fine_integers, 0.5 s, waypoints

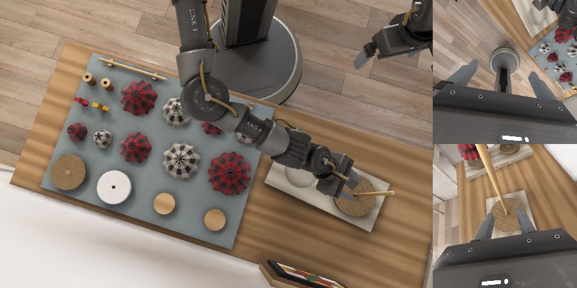R 712 54 128, 48 60 -63, 78 -63 0, 48. L 447 101 409, 0 0 -100, 0 -100 0, 110. Base. Camera 667 -325 1182, -15 4 -99, 23 97 0
71161,5434,12753,-22956,-11041,-10891,4780,44680,10073,40865,31409,11,-13,11000,0,0,0

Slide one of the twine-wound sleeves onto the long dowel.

59115,-10146,13056,-23079,-11132,-10618,4780,44625,10021,40892,31419,12,-3,11000,6,0,-1
